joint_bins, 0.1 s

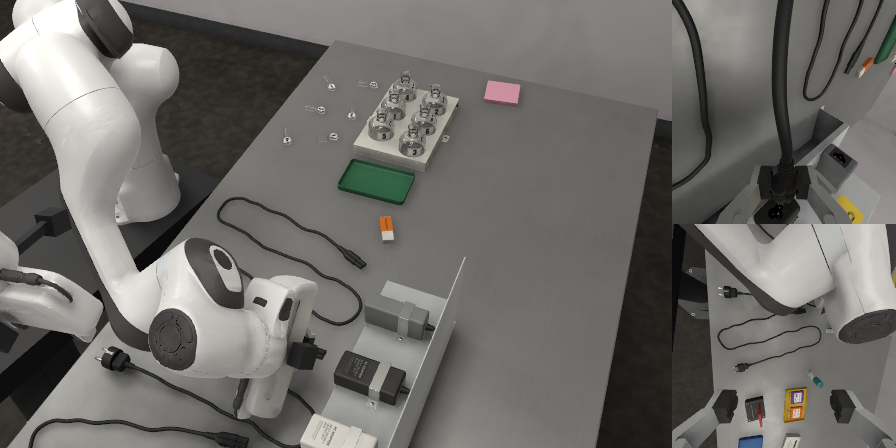R joints 18 -15 5 122 14 59 92, 530 -121 1190, 15 27 -95, 95 24 22, 80. L joints 58 38 -34 94 -21 66 44, 671 136 939, 14 64 -75, -15 76 63, 18. Camera 1051 -301 1804, -40 56 -72, 82 57 -2

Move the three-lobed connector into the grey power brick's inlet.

128 128 128 128 128 128 128 255 121 116 131 143 136 107 124 0
